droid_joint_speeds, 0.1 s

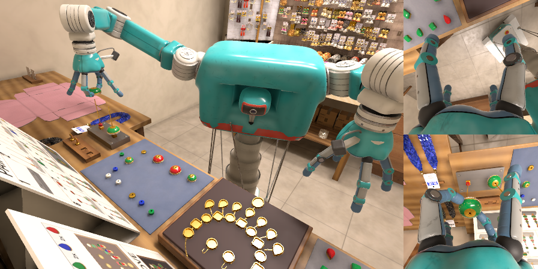R joints 72 119 -53 115 117 -95 5, 316 -496 148, 0 0 -100, 97 24 0, 34, tips 0 -24 111, 81 0 120, 0 23 111, -81 0 120. L joints 92 55 -58 94 -80 105 -28, 485 202 121, -1 0 -100, 0 -100 0, 126, tips 0 73 123, 73 0 123, 0 -73 123, -73 0 123. Torso joints 313. Base. Camera 893 -3 431, -83 -20 -53, -25 97 3

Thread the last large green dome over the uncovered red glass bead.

[-0.02, 0.11, -0.12, 0.05, -0.02, 0.16, -0.30, 0.85, 0.000, 0.000, 0.000, 0.000, 0.000, 0.000, 0.000, 0.000, 0.000, 0.000, 0.000, 0.000, 0.00, 0.01, 0.01, 0.02, 0.01, 0.00, 0.01, 0.00, 0.000, 0.000, 0.000, 0.000, 0.000, 0.000, 0.000, 0.000, 0.000, 0.000, 0.000, 0.000, -0.002, 0.000, 0.000, 0.00]
